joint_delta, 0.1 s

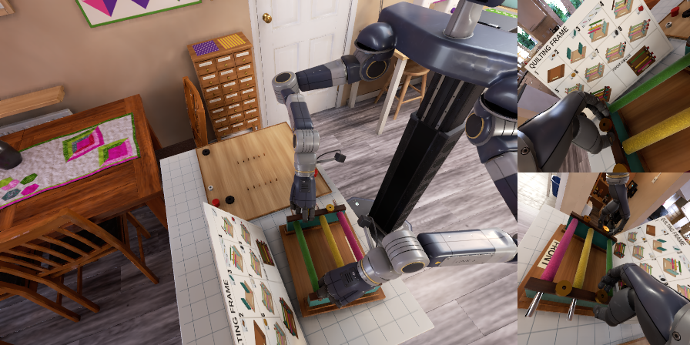R joints 23 78 -89 88 69 -54 14, 512 33 980, 0 -1 -100, 60 80 -1, 31, tips 15 24 124, 24 70 125, 7 70 125, -10 40 66, -22 39 59. L joints 56 72 -82 83 65 -59 9, 592 265 980, 0 0 -100, -95 30 0, 31, tips 15 -23 124, 24 -70 125, 6 -70 125, -10 -40 66, -21 -39 59. Torso joints 628. Base. Camera 805 379 1715, -25 -60 -76, -87 49 -10

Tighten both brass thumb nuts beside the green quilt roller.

R491485537417682479160501t500500500i500499500m500499500r500500499l500500499 L470475514542320415777499t500500500i500501500m500500500l500500500 B500500500
